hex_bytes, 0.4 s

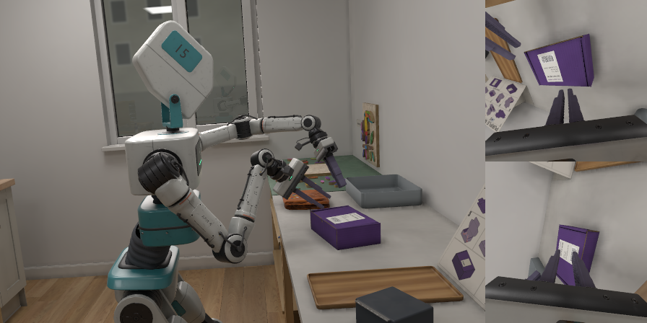R 242 403 1473, 76 62 18, -61 78 -14, 30. L 339 388 1634, 34 85 -40, -9 46 89, 10. Base. Camera 559, -1 17 99, 100 7 0

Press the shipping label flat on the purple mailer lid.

9237F16F57668037ECC3F87287C66B800800800C3F800800800
